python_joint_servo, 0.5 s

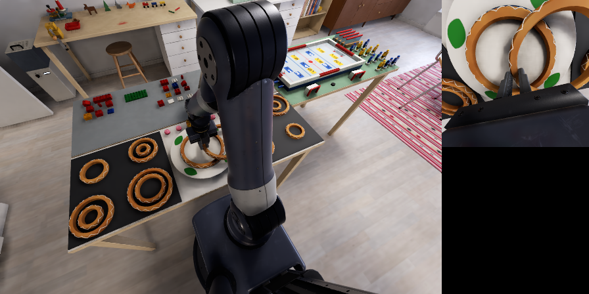R joints -5 28 110 0 42 5, 404 30 81, -1 0 -100, 0 -100 0, 16. Torso joints 482. Base. Camera 5 125 694, 50 -22 -84, -40 -92 0
arm.servo_j([-0.088, 0.482, 1.923, -0.003, 0.741, 0.093])
arm.gripper.move(0.016)
torso.move(0.482)
base.move(0.000, 0.000, 0.000)

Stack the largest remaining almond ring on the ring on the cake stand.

arm.servo_j([-0.310, 0.537, 1.818, 0.000, 0.792, 0.312])
arm.gripper.move(0.013)
